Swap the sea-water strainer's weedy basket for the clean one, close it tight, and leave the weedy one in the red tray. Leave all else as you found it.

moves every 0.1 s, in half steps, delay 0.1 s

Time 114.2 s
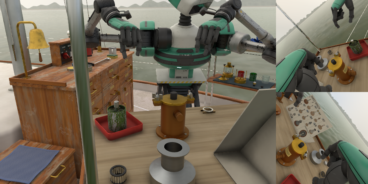C521 R496540451508595470572474436032t515514624i515579625m506544575r490540566l478538559e440537545 L561541461477595479565531570032t515486624i515421626m506457574r490460566l478461559e657551505

hold
L502498501
R499498502
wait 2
R500500500
hold
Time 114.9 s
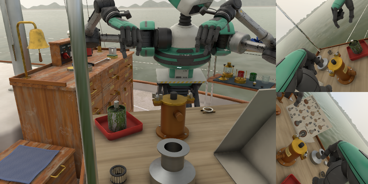C521 R496540451508595470572474436032t515514624i515579625m506544575r490540566l478538559e440537546 L561541461477595479565531570032t515486624i515421626m506457574r490460566l478461559e657551505

hold
hold
hold
hold
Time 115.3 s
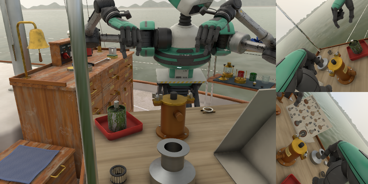C521 R496540451508595470572474436032t515514624i515579625m506544575r490540566l478538559e440537546 L561541461477595479565531570032t515486624i515421626m506457574r490460566l478461559e657551505

done
